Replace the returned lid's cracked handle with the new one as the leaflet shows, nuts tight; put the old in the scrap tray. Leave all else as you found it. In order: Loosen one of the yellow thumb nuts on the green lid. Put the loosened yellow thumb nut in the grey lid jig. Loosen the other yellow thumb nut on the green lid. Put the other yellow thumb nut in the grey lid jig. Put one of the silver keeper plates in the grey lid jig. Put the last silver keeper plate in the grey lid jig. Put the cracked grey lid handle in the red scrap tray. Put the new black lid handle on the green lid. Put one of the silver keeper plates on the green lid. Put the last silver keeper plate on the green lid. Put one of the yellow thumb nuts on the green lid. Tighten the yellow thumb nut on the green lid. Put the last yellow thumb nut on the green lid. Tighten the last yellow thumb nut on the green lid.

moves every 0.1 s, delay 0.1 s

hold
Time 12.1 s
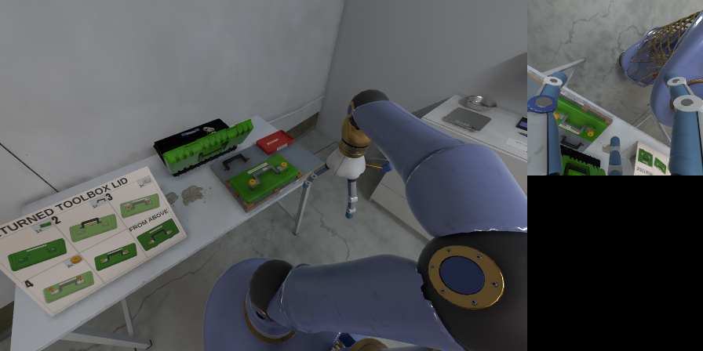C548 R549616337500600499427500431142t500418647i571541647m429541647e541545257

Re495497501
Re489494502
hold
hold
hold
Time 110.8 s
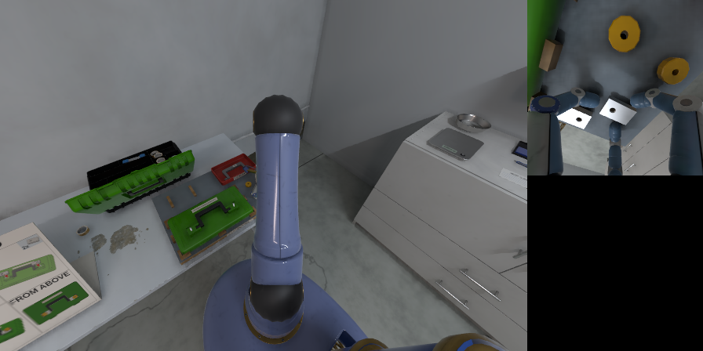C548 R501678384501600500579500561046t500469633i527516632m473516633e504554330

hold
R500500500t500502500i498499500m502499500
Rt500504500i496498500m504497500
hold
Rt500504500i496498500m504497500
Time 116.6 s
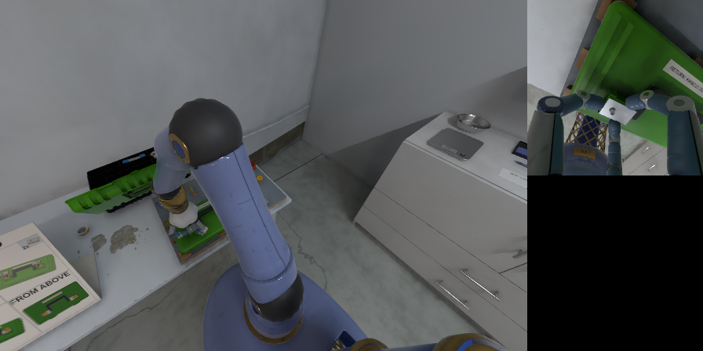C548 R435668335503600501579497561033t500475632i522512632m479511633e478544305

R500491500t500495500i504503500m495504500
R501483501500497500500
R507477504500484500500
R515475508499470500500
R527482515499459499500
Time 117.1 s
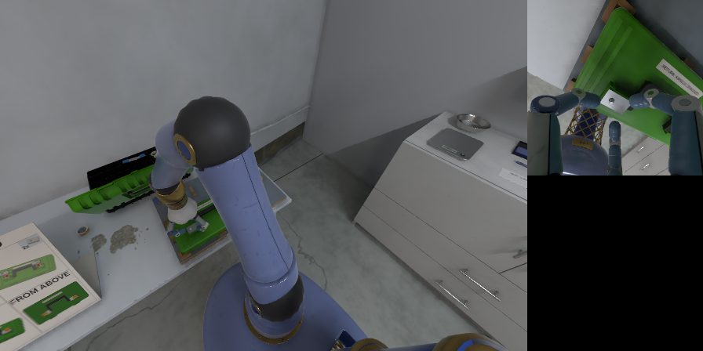C548 R437661336502600502573497569045t500469632i526515632m474515633e483541302

R537491521499452499500
R542498524499448499500
R544501525500447499500
R544502525500447499500
R544501525500446499500
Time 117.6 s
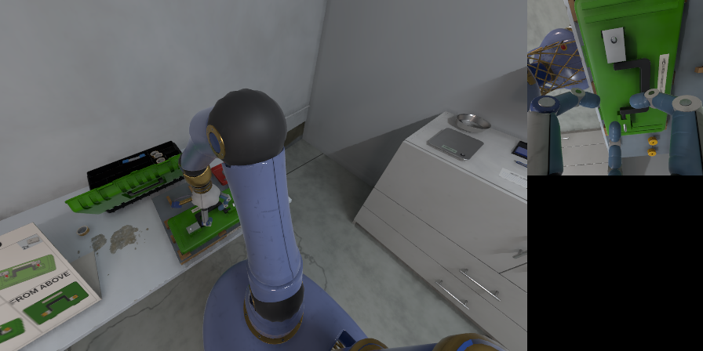C548 R456657346501600501493499600046t500469632i526515632m473515633e494539300

R544502525500446499500
R544502525500447499500
R544501525500447499500e522504512
R544502524500447499500
R544505524500448499500
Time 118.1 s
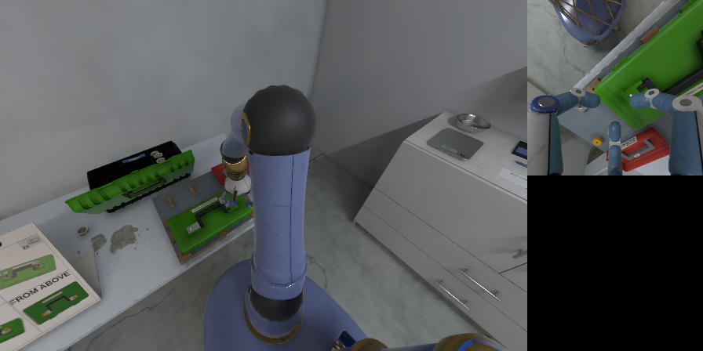C548 R480657359500600501413500549046t500469632i526515632m473515633e504539305

R540508523500449499500
R531517517501454499500
R521525511501460499500
R510527506501467499500
R503523503500474500500
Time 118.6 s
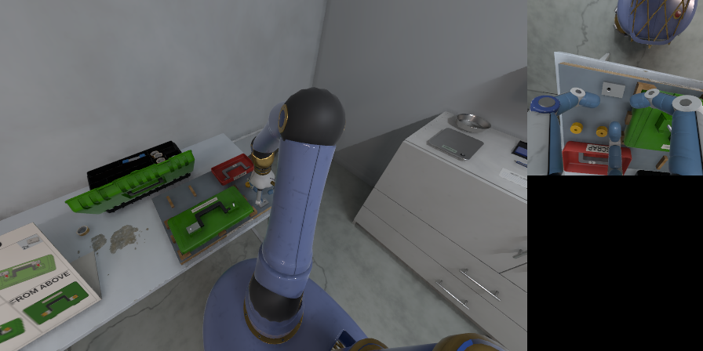C548 R498665369499600500407499463046t500469632i526515632m473515633e516545314

R500513500500485500500
hold
R499500500501499499500
R499500500
hold
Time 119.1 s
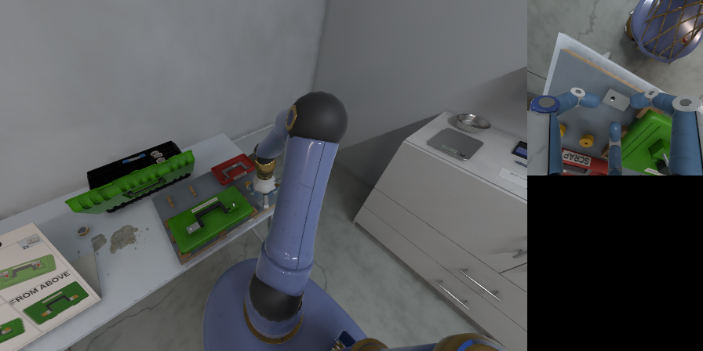C548 R499671370500600500419500441046t500469632i526515632m473515633e519548319

R500501500
R500509500
R500516500
R500517500
R500514500500499500500
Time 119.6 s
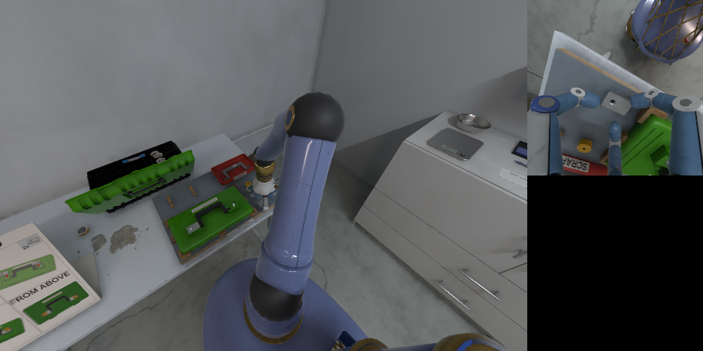C548 R499675370500600500419500441046t500469632i526515632m473515633e519550322

R500508500
R500503500
hold
hold
Rt500503500i496498500m504498500
hold
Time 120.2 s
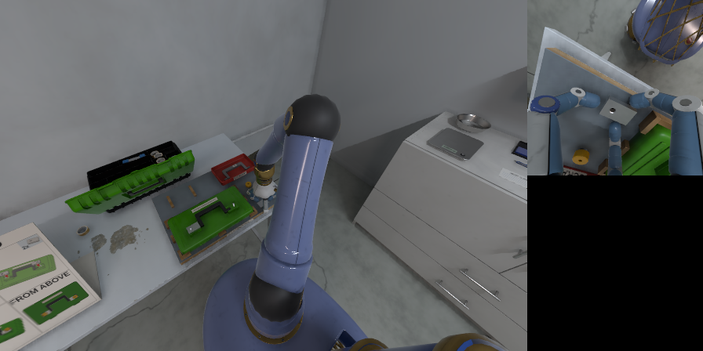C548 R499679370500600500420500440045t500469632i526515632m473515633e519552325

Rt500503500i496498500m504498500
Rt500505500i496498500m504498500
Rt500505500i496498500m504498500
Ri496498500m504498500
Rt500503500i501500500m500500499
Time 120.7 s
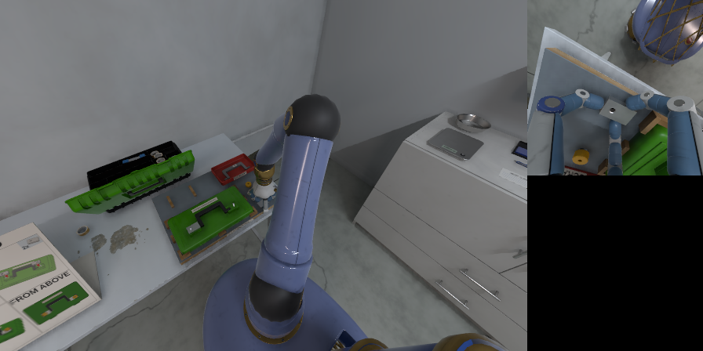C548 R499679370500600500420500440035t500474632i521513632m478513633e519552325

Rt500500499i498499499m502499499
Rt500501498i495497497m505497497
Rt500501498i494496497m506497497
R500495500t500503499i494497497m506497497
R500488500
